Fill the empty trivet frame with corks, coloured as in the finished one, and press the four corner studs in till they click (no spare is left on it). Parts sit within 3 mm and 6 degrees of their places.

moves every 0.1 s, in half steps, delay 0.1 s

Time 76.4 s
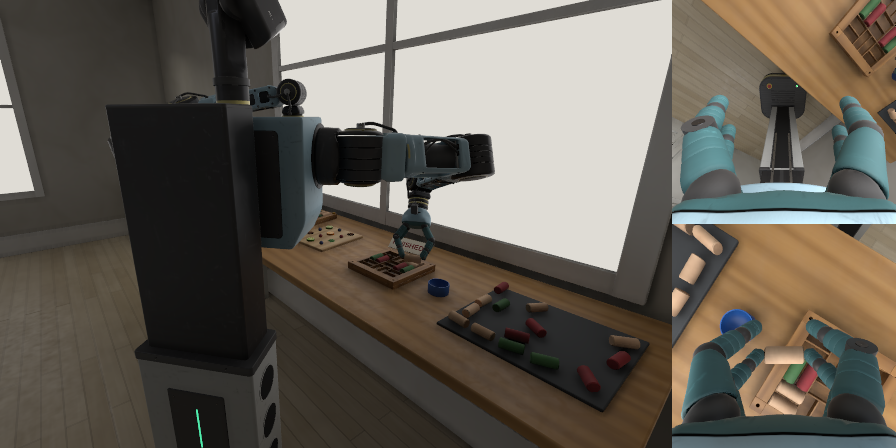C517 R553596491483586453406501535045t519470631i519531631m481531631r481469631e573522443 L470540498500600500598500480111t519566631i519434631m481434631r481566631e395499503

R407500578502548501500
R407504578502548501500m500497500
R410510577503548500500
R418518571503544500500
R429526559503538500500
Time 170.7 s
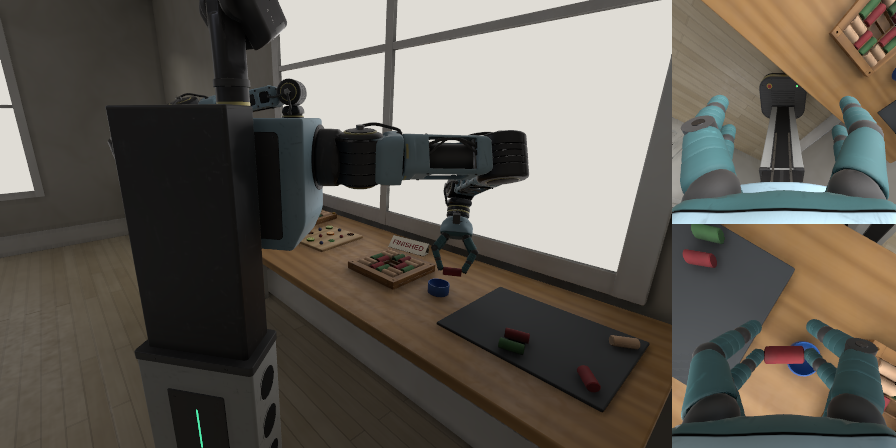C517 R575596468482587453407501536046t519469631i519531631m481531631r481469631e579520423 L470540498500600500598500480111t519566631i519434631m481434631r481566631e395500503

R405500601502536501500
R405500601502536501500m500497500e470500588
R405500601502536501500
R408502601502536501500
R410508597502536501500
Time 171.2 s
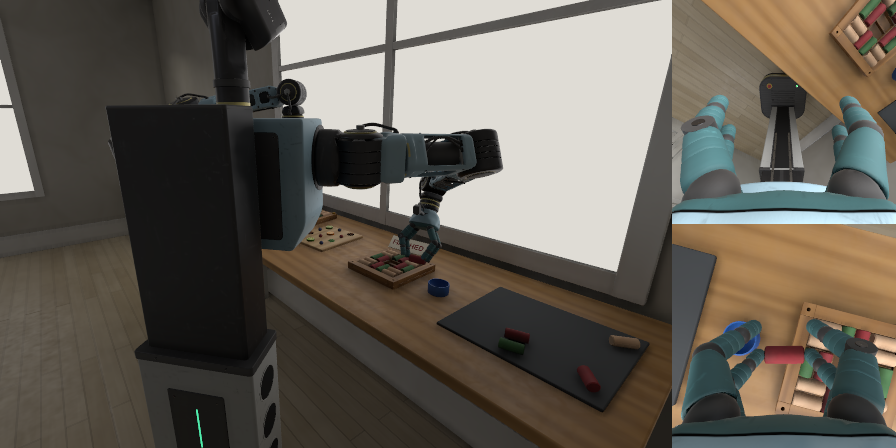C517 R556596490470586459420500560046t519469631i519531631m481531631r481469631e574520441 L470540498500600500598500480111t519566631i519434631m481434631r481566631e395500503

R419518586503532500500
R434526570501526498500
R453532547503518500500
R471532528502512501500
R486522512
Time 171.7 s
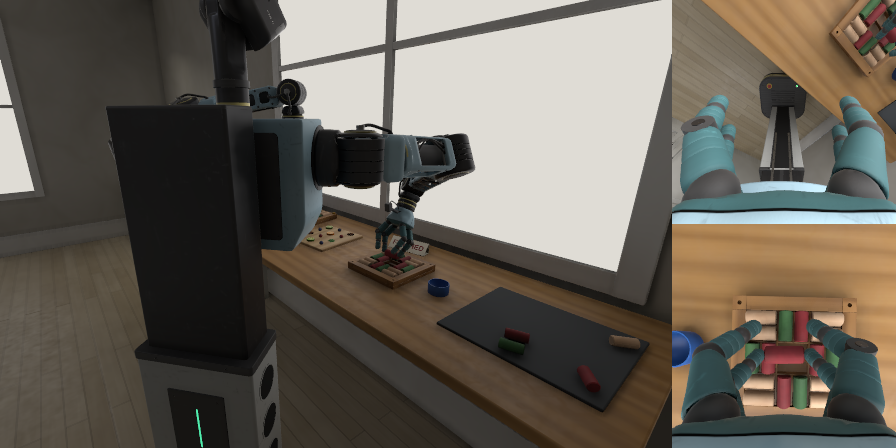C517 R540600508463586466434501575046t519469631i519531631m481531631r481469631e566523455 L470540498500600500598500480111t519566631i519434631m481434631r481566631e396500503

hold
Rm500496500
R498500499501500498500
hold
hold
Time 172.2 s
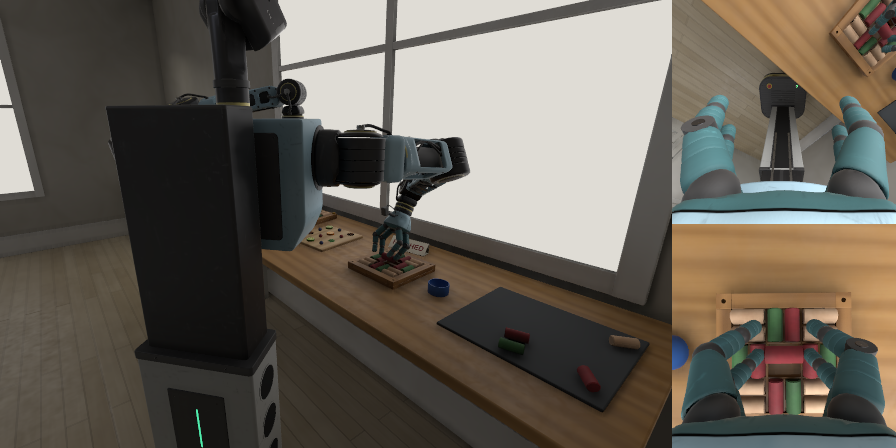C517 R539603510461586468436500577046t519469631i519531631m481531631r481469631e564525457 L470540498500600500598500480111t519566631i519434631m481434631r481566631e396500503

R497498498m500497499
hold
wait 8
R498502499
R498508499500502500500
R500512497
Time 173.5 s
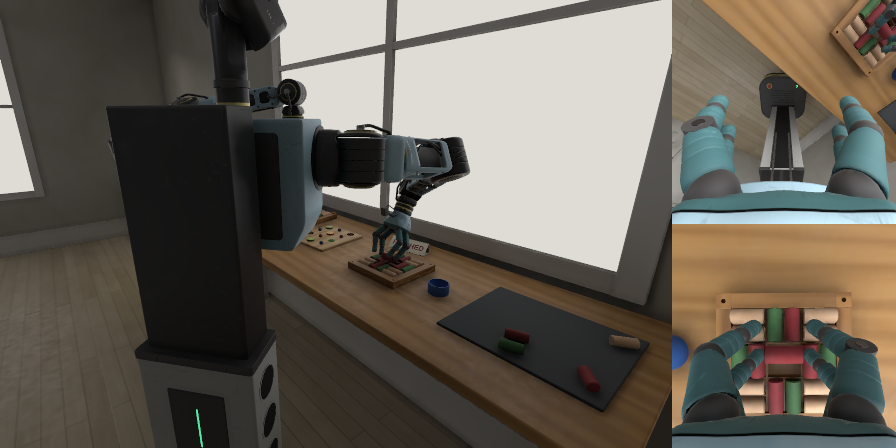C517 R539603510462587468436500577046t519469631i519531631m481531631r481469631e564525457 L470540498500600500598500480111t519566631i519434631m481434631r481566631e396500503

R500512497
R498510499
R497506498501500498500t500499500i500501500m500498500r500502500
Rt500496500i500503500m500501500r500499500
R497500498m500502500r500498500
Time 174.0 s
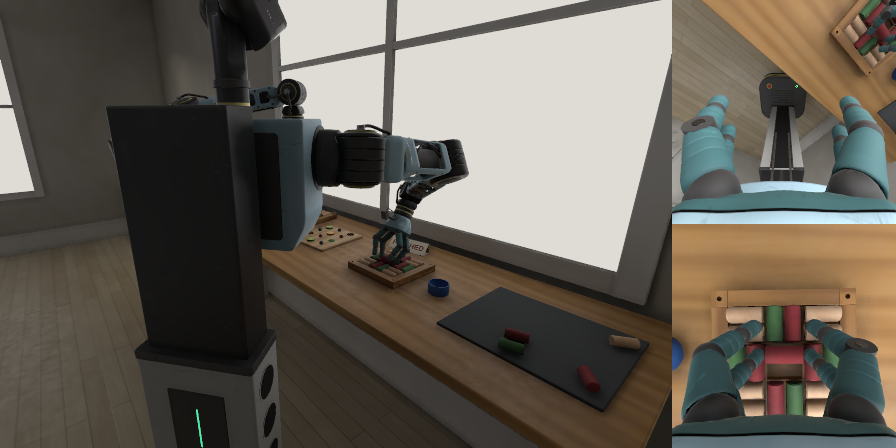C517 R539606510461587468437500577046t519469631i519531631m481531631r481469631e564526457 L470540498500600500598500480111t519566631i519434631m481434631r481566631e396500503

Rm500502500r500498500
Rm500502500r500498500
Rm500502500r500498500
hold
hold
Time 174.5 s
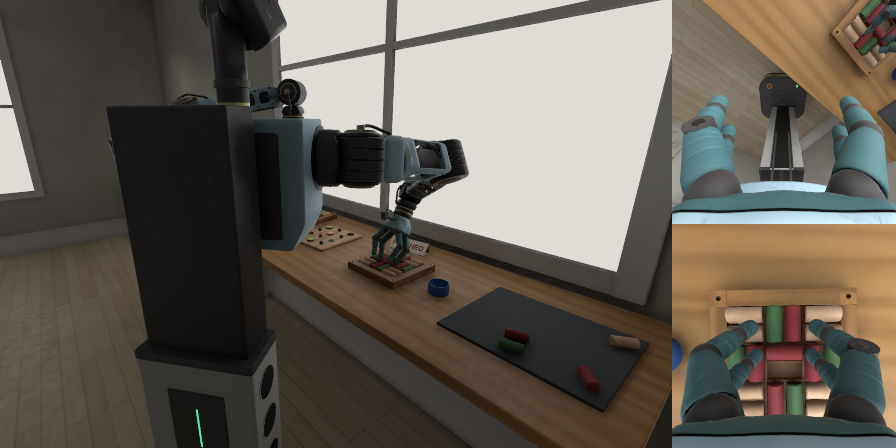C517 R539606510462587468437500577052t519465631i519534631m481533631r481467631e564526457 L470540498500600500598500480111t519566631i519434631m481434631r481566631e396500503

hold
hold
hold
R498498496
hold
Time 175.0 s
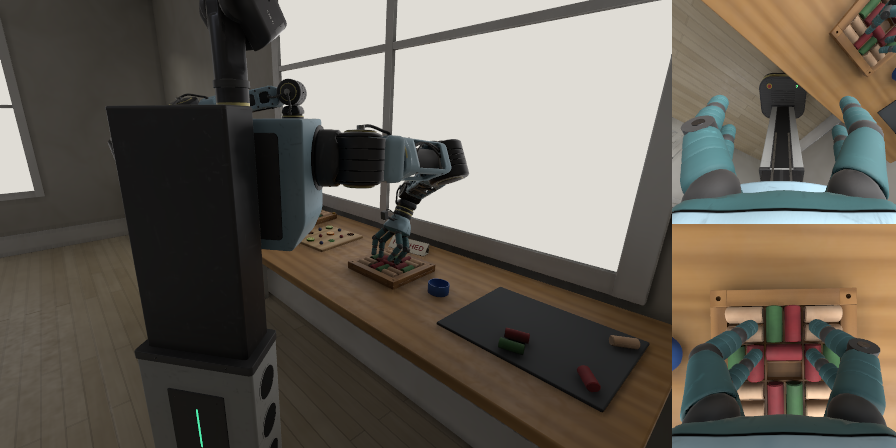C517 R539606510462587468437500577052t519465631i519534631m481534631r481466631e564526457 L470540498500600500598500480111t519566631i519434631m481434631r481566631e396500503

hold
hold
hold
R498482499t500498500i500502500m500502500r500498500
R502466494
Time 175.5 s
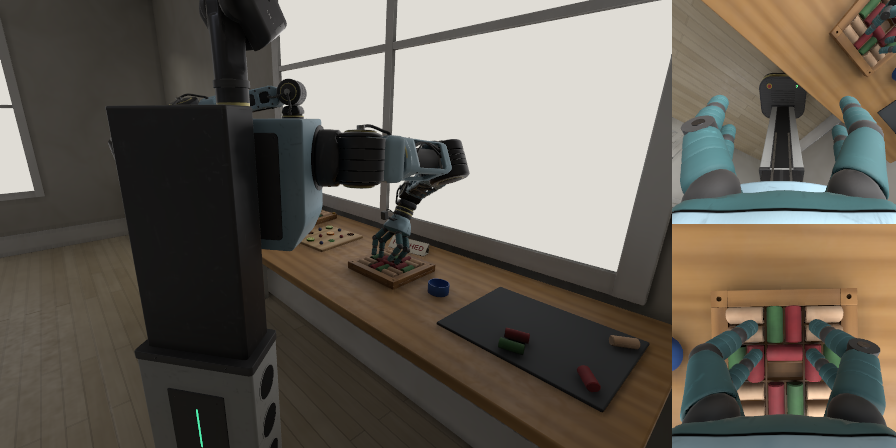C517 R539606510462587468437500577052t519465631i519534631m481534631r481466631e564526457 L470540498500600500598500480111t519566631i519434631m481434631r481566631e396500503

R513452477500498500500
R527450452500494500500
R545458421500492500500
R560470399500490500500
R568484386499488502500
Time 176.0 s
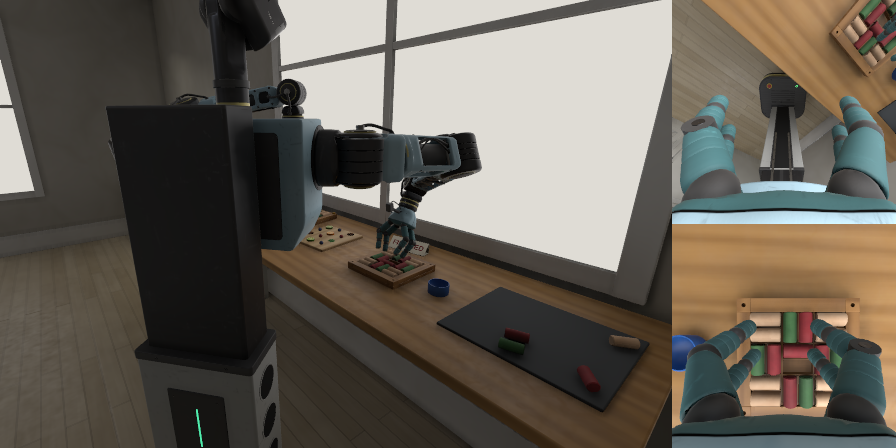C517 R544597501463587468434500575056t519464631i519535631m481536631r481464631e572521445 L470540498500600500598500480111t519566631i519434631m481434631r481566631e396500503

R571492381497486500500
R571496381497486500500
R571498381497486500500
R571498381497488500500
R573498379497486500500
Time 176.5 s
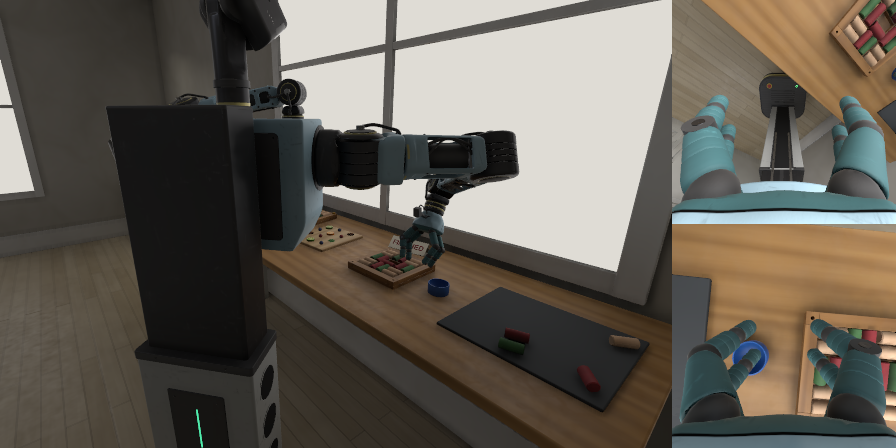C517 R558596479466587465428499570056t519464631i519535631m481536631r481464631e579520426 L470540498500600500598500480111t519566631i519434631m481434631r481566631e395500503

R573498379498486499500
R573500379498486499500
R571500381498486499500
R573500382497486500500e483514411
R573498382497488500500e479518413
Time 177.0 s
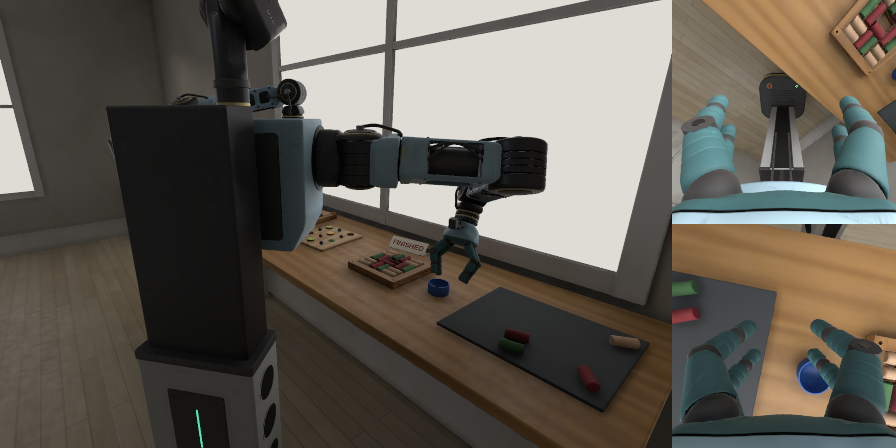C517 R574596453469587462422499562056t519464631i519535631m481536631r481464631e579522403 L470540498500600500598500480111t519566631i519434631m481434631r481566631e395500503

R574500380497488500500
R573504379498486499500
R571510381498486499500
R563520395498488499500
R553530412498490499500
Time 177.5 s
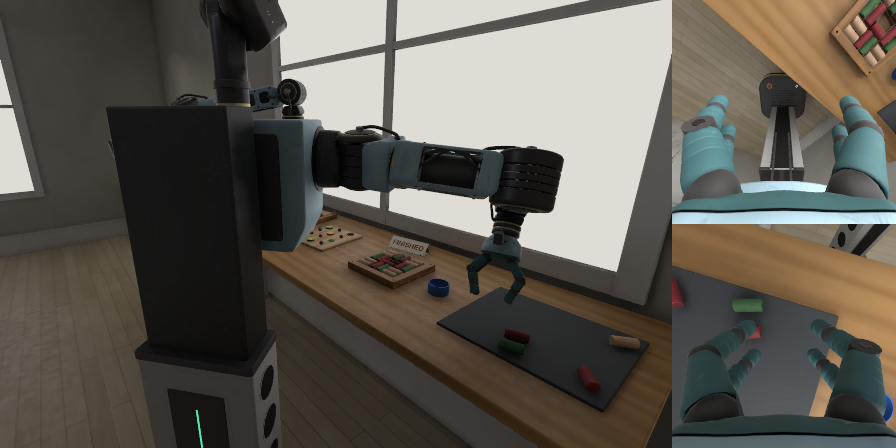C517 R590597428472587459416499555056t519464631i519535631m481536631r481464631e574524385 L470540498500600500598500480111t519566631i519434631m481434631r481566631e395500503

R538536438e493506487
R522536461497494498500
R509524482
hold
R500502497
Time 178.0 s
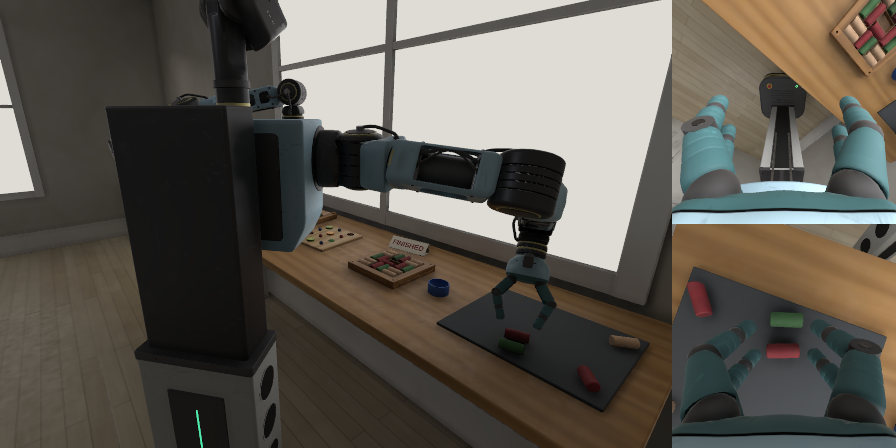C517 R598604415474587457414500551056t519464631i519535631m481536631r481464631e572525381 L470540498500600500598500480111t519566631i519434631m481434631r481566631e395500503

hold
hold
R498510499502502501500
R497522500t500505500i500495500m500495500r500505500
R496528499
R497526498t500501500i500499500m500499500r500501500
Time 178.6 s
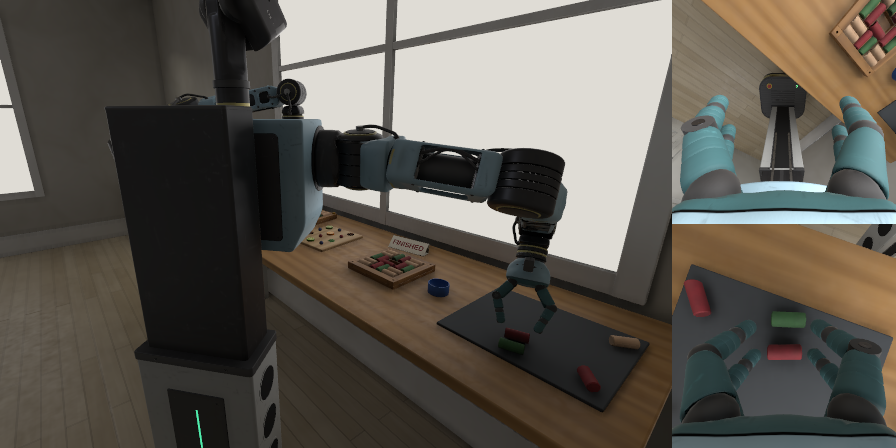C517 R598607415474586457414499551052t519466631i519534631m481534631r481466631e573525383 L470540498500600500598500480111t519566631i519434631m481434631r481566631e395500503

R497520498t500504500i500494499m500494499r500506499
R498512499t500500501i500499500m500499500r500501500
R498506499t500504500i500494499m500494499r500506499
Rt500501500i500501500m500500501r500501500
hold
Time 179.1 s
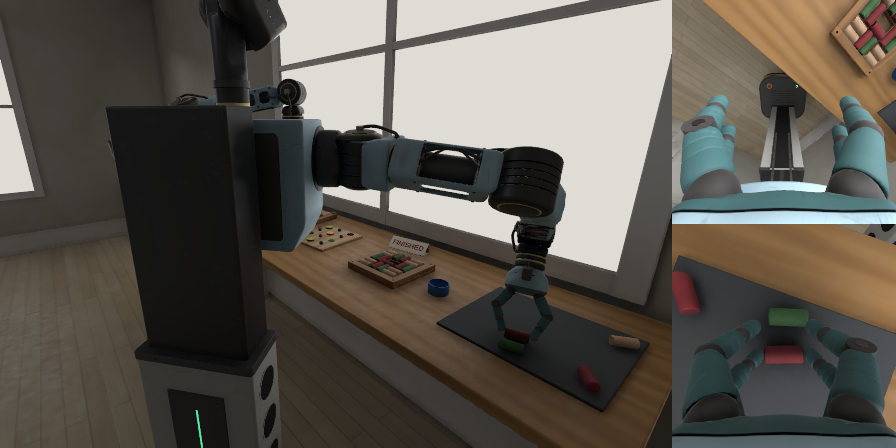C517 R598610415474587457414499551043t519470631i519529631m481531631r481469631e573525385 L470540498500600500598500480111t519566631i519434631m481434631r481566631e395500503

Rt500499500
Rm500499500
hold
Rm500498499
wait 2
Rm500498500
hold
R497494498r500501501
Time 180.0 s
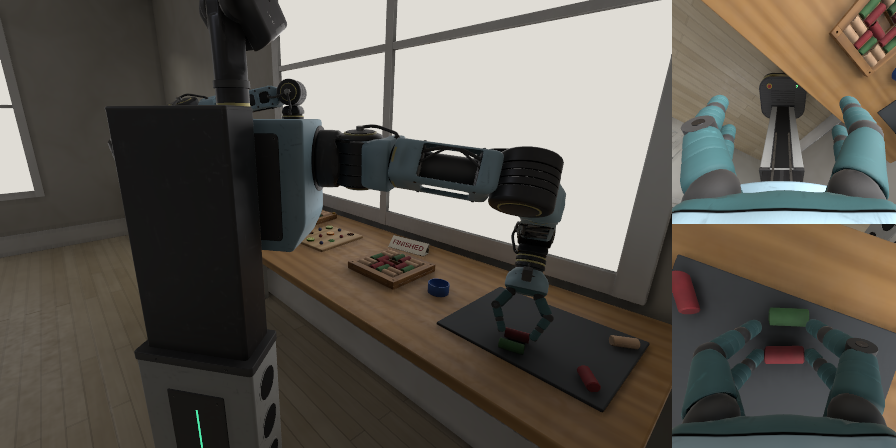C517 R598610415474587457414499551045t519469631i519531631m481531631r481469631e573525385 L470540498500600500598500480111t519566631i519434631m481434631r481566631e395500503

R497482498
R496464502m500498500
R489446514498502499500r500502500
R478436531
R462440559500506500500r500502499e506502512
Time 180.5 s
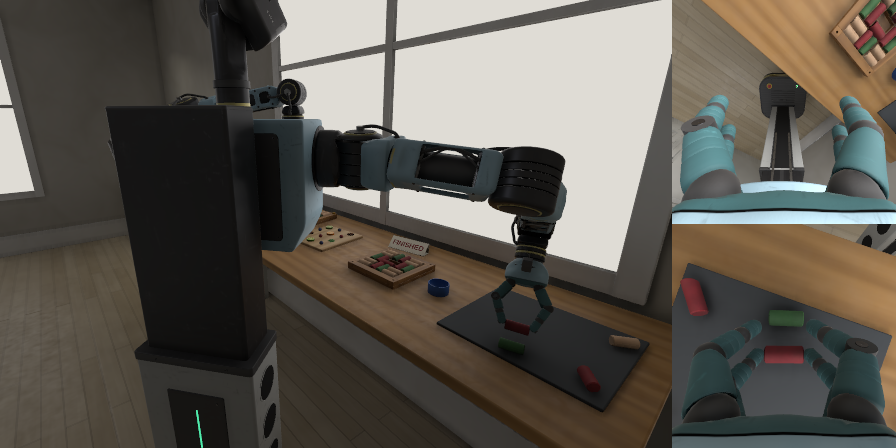C517 R598604417474587457414500552045t519469631i519531631m481531631r481468632e573524383 L470540498500600500598500480111t519566631i519434631m481434631r481566631e395500503

R450450585500508500500e514504531
R441466603500510500500r500502499
R437480608500512500500
R436492610502512501500
R433496610502512501500m500498499
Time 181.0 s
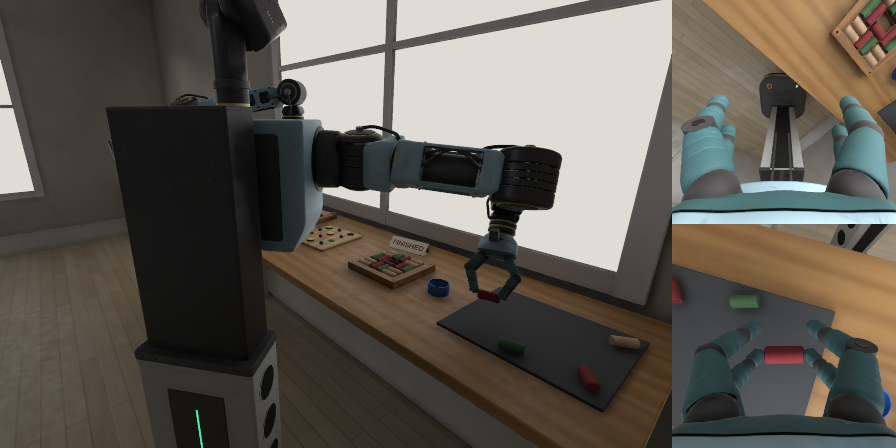C517 R587596436472587459418501557045t519469631i519531631m481531631r481469631e575524389 L470540498500600500598500480111t519566631i519434631m481434631r481566631e395500503

R433498610502512501500r500502499
R432498612502512501500
R433500613502512501500r500503500
R433500613502512501500
R433498613502512501500m500497500e500484608
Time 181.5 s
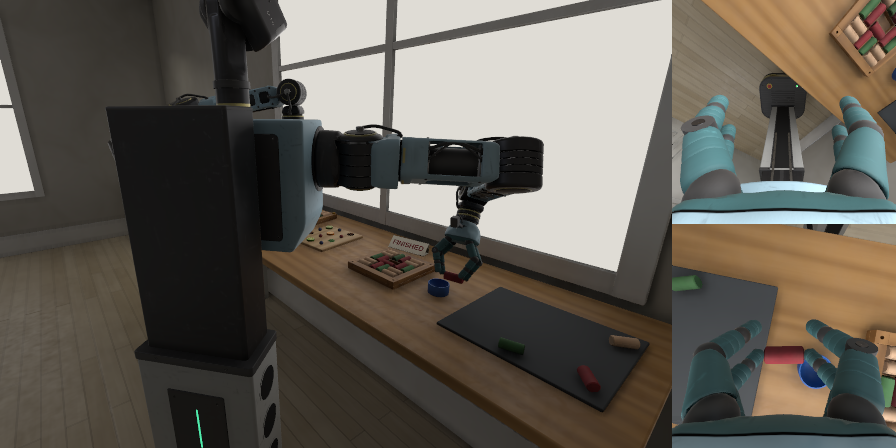C517 R573596460469587461423501563045t519469631i519531631m481531631r481469631e580522408 L470540498500600500598500480111t519566631i519434631m481434631r481566631e395500503

R433498613502512501500
R435498611503512500500
R435500611503512500500
R433500613503512500500
R433500613502512501500
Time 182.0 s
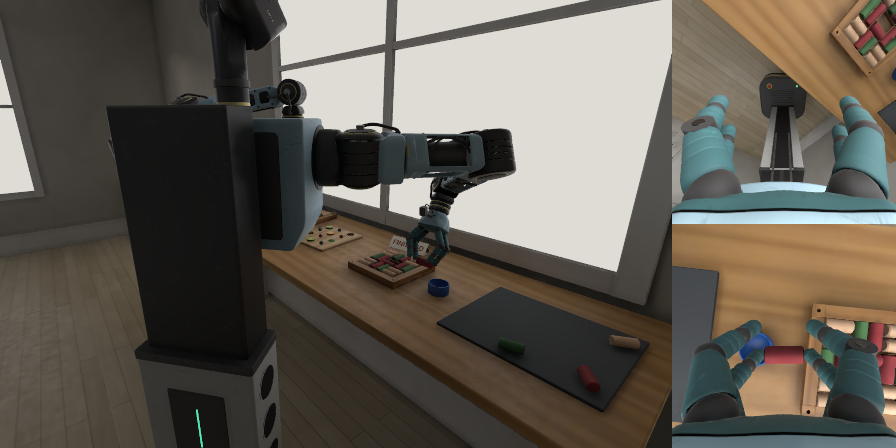C517 R560596485465586464428501570045t519469631i519531631m481531631r481469631e578519431 L470540498500600500598500480111t519566631i519434631m481434631r481566631e395500503

R433504613503512500500m500497500
R434510608503512500500
R441518596503510500500
R451526581503510500500
R466532554
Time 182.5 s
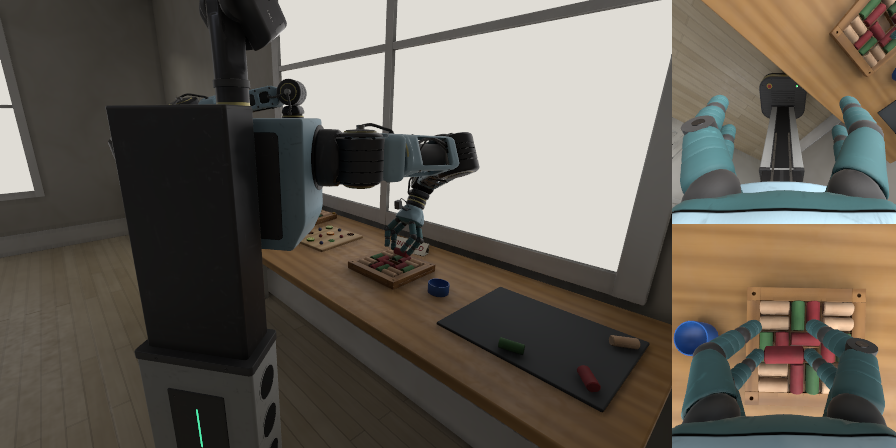C517 R547598508462586466434501575045t519469631i519531631m481531631r481469631e568522453 L470540498500600500598500480111t519566631i519434631m481434631r481566631e395500503

R480532533
R492522514
R496512505r500503499
hold
hold
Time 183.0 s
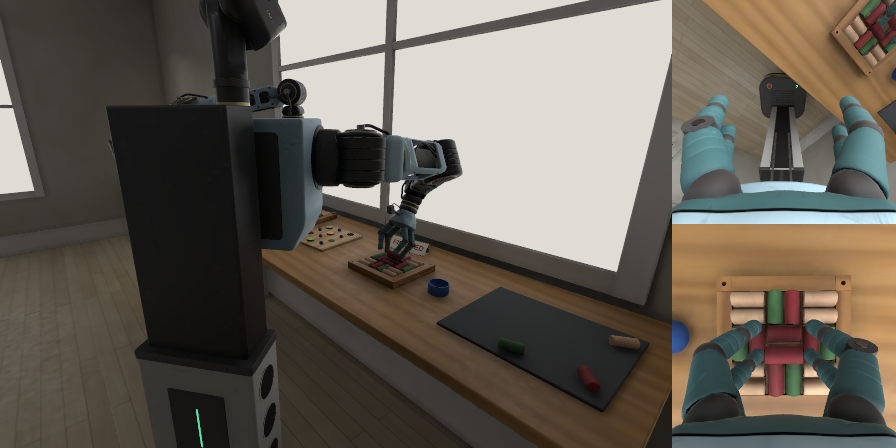C517 R544603514462587468436500577045t519469631i519531631m481531631r481469631e561526460 L470540498500600500598500480111t519566631i519434631m481434631r481566631e396500503

hold
Rr500503500
R498502496
R496508495
R496512495
R497512498
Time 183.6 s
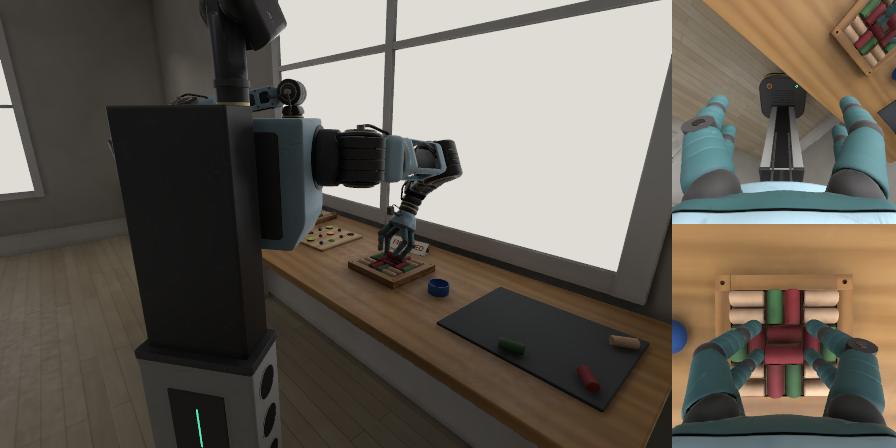C517 R544604514462587468436500577045t519469631i519531631m481531631r481469631e561527460 L470540498500600500598500480111t519566631i519434631m481434631r481566631e395500503

R498510499
R498508499
R497504498t500496500i500504500m500501500r500499500
Rm500502500
R497500498m500503500r500498500
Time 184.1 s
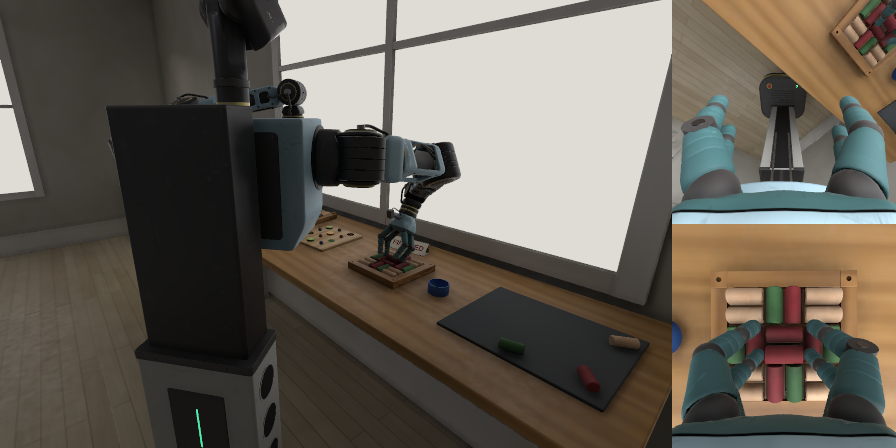C517 R543606514462587468436500577049t519467631i519532631m481532631r481468631e560528461 L470540498500600500598500480111t519566631i519434631m481434631r481566631e395500503

Rr500498500
Rm500502500r500498500
R497498498498500499500m500502500r500498500
Rm500502500r500498500
Rm500502500r500498500
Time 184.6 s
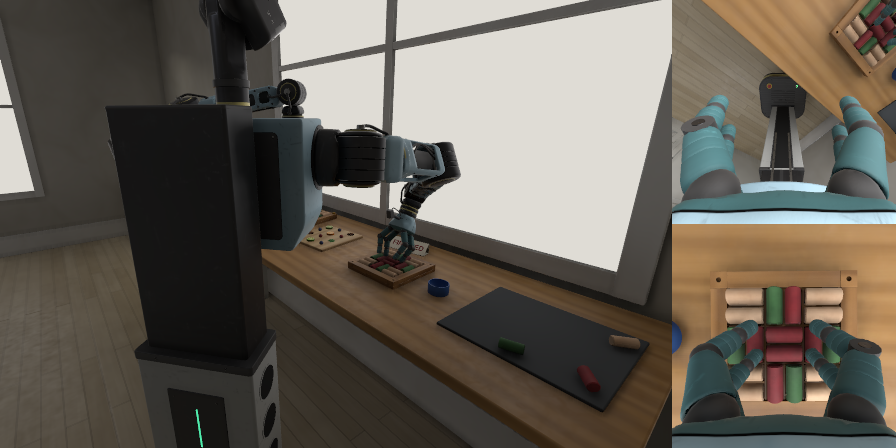C517 R543606514462587468436500577053t519465631i519534631m481533631r481467631e560528461 L470540498500600500598500480111t519566631i519434631m481434631r481566631e396500503

Rm500502500r500499500
Rm500503500
R498500499
R498494499t500510500i500491500m500491500r500509500
R498478499t500512500i500488500m500488500r500512500
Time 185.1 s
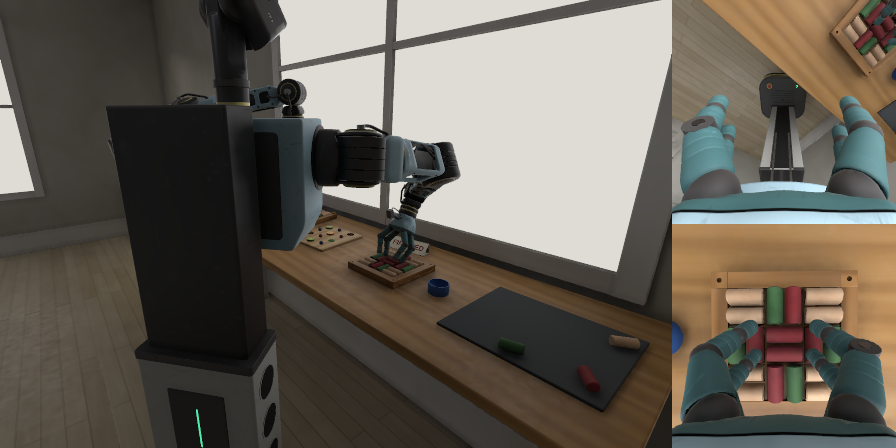C517 R543606514462587468436500577052t519466631i519534631m481534631r481466631e560528461 L470540498500600500598500480111t519566631i519434631m481434631r481566631e396500503

R497452498502500501500t500512500i500488500m500488500r500512500
R497418498t500502500i500497500m500497500r500503500e518458486
R498398496t500505499i500492498m500492498r500508498e518446486
R498398496t500501500i500499500m500499500r500501500
R497420498t500504499i500494499m500494499r500506499
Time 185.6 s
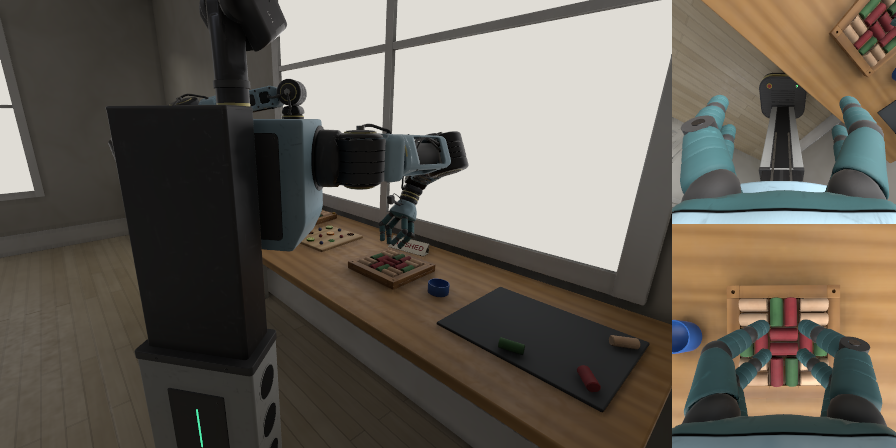C517 R544593514462587469436499577027t519479631i519521630m481521630r481479630e563522458 L470540498500600500598500480111t519566631i519434631m481434631r481566631e396500503

R497454498t500501501i500499501m500499501r500501501
Rt500502500i500498500m500497500r500503500
Ri500500501m500500501r500500501
hold
R497498498
B501501500
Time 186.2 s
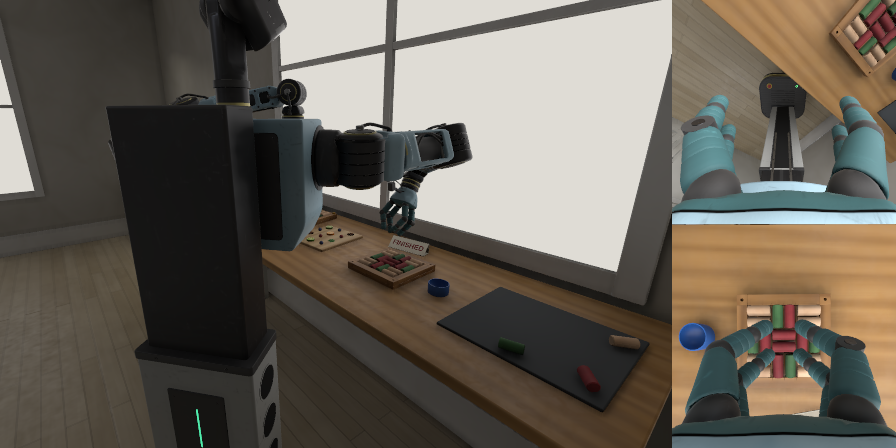C517 R543585514461587468436500577022t519481631i519519631m481519631r481481631e565517457 L470540498500600500598500480111t519566631i519434631m481434631r481566631e396500503

B503507500
B506515500
B510525500
B513533500
B517541500
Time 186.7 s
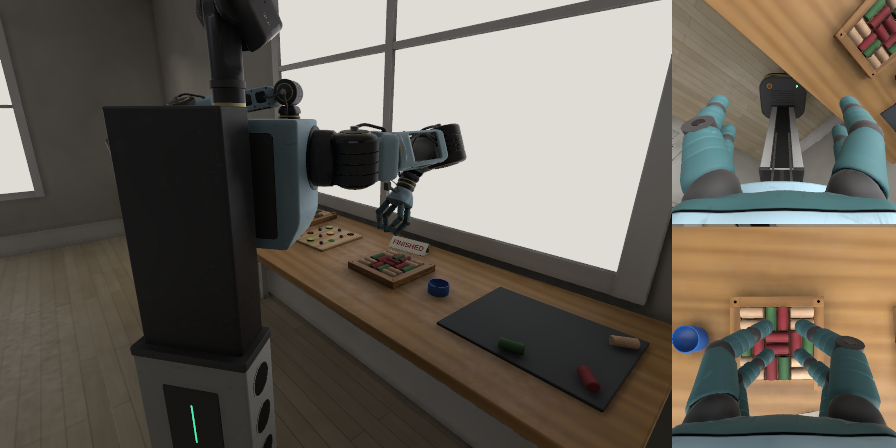C517 R537585518461587468436499577022t519481631i519519631m481519631r481481631e556517463 L464540502500600500598500480111t519566631i519434631m481434631r481566631e386500509

B519548500
B522554500
B524558500
B525562500
B526565500
